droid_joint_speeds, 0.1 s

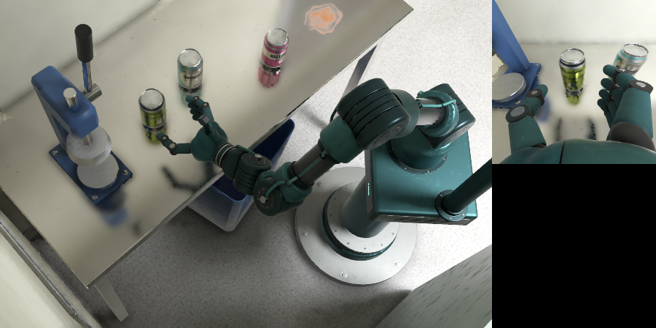R joints -33 40 108 65 -2 144, 675 63 986, 70 -62 -34, -67 -75 0, 89, tips 0 -55 145, 35 52 146, 12 52 146, -12 52 146, -35 52 146. Camera 611 726 2373, -7 -38 -92, -100 -3 8

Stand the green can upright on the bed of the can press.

[0.10, 0.08, -0.07, -0.05, -0.08, -0.02, 0.30, 0.000, 0.000, 0.000, 0.000, 0.000, 0.000, 0.000, 0.000, 0.000, 0.000, 0.000, 0.000, 0.000, 0.000, 0.000]
